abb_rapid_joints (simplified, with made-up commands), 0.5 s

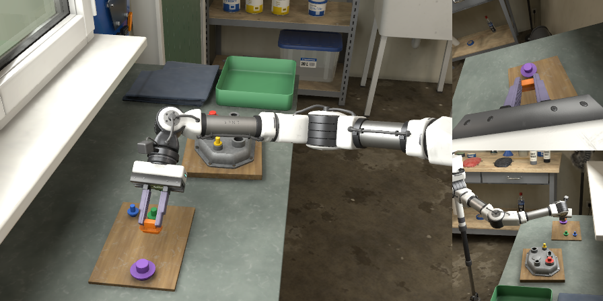R joints 20 71 -69 62 -67 79 -72, 833 270 91, -22 78 -59, 96 28 1, 25. Torso joints 576. Base. Camera 327 957 821, 36 -75 -55, -90 -44 1
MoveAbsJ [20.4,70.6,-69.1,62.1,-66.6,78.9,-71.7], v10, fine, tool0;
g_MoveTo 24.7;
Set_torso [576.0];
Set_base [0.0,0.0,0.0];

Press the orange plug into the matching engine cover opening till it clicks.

MoveAbsJ [37.0,70.8,-69.3,80.7,-70.6,71.8,-53.8], v300, fine, tool0;
g_MoveTo 0.3;
Set_base [0.0,-0.1,0.0];
